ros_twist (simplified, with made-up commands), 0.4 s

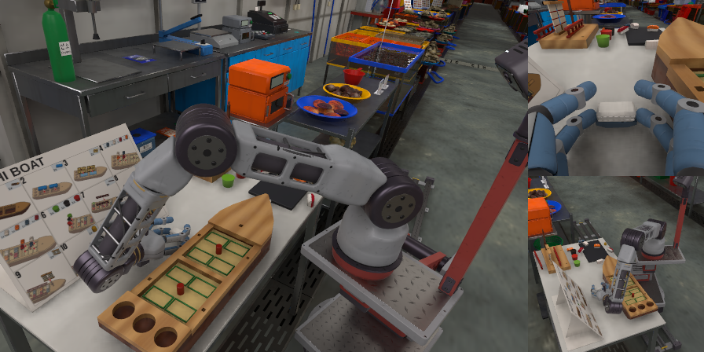R 586 -403 857, -92 -31 -25, -32 95 1, 40, tips 18 -28 147, 18 28 147, -18 31 147, -18 -31 147. Base. Camera 956 265 1507, -62 -59 -52, -73 68 10

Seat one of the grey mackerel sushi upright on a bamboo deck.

twist: {linear: {x: -0.008, y: -0.001, z: 0.080}, angular: {x: 0.10, y: -0.55, z: -0.03}}
gripper: {position: 0.041}
thumb: {thumb_x: 0.000, thumb_y: 0.000, thumb_z: 0.000}
index: {index_x: 0.000, index_y: 0.000, index_z: 0.000}
middle: {middle_x: 0.000, middle_y: -0.007, middle_z: 0.000}
ring: {ring_x: 0.000, ring_y: 0.006, ring_z: -0.001}
cmd_vel: {linear: {x: 0.000, y: 0.000}, angular: {z: 0.000}}
